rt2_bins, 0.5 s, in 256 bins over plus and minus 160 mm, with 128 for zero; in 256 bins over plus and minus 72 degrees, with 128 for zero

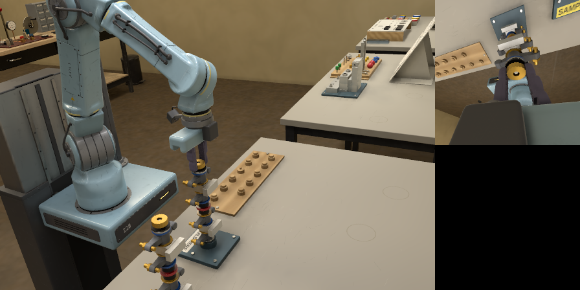R 451 -25 246, 0 0 -100, -10 -100 0, 27. Base. Camera 911 -698 666, -47 77 -43, 87 49 -9

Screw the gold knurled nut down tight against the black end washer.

0 133 126 128 128 128 84 194 128 128 128
